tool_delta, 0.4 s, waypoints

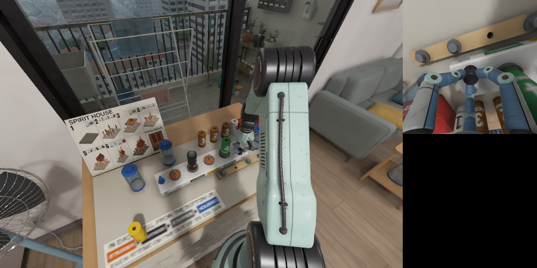R 208 677 559, 0 100 1, -94 0 33, 21, tips 0 -17 144, 17 10 144, -16 9 144. Base. Camera 750, 0 71 71, 100 0 0

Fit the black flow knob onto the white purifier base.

R500500499500501500506t500532478i461478466m538478466 B500500500
